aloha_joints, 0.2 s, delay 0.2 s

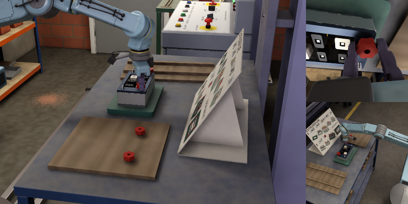R joints -11 68 -23 42 -3 86 -50, 766 54 99, 0 0 -100, 36 -93 0, 29. Torso joints 576. Base. Camera 1025 -1158 615, -16 89 -43, 98 18 0
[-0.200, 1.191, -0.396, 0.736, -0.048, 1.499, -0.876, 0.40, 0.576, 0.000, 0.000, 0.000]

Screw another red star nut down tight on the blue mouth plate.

[-0.205, 1.275, -0.552, 0.580, 0.058, 1.633, -0.079, 0.00, 0.576, 0.000, 0.000, 0.000]
